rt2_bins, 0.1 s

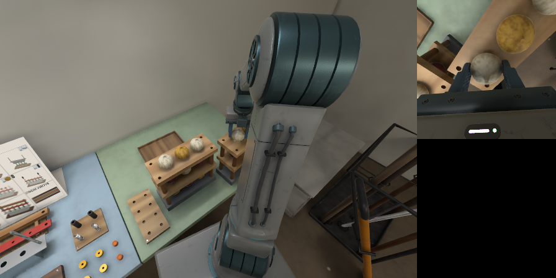R 403 -197 265, 0 0 -100, -48 -88 0, 52. Base. Camera -4 117 771, 62 -28 -73, -41 -91 0

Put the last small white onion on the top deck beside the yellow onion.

0 128 128 126 128 128 128 158 128 128 128
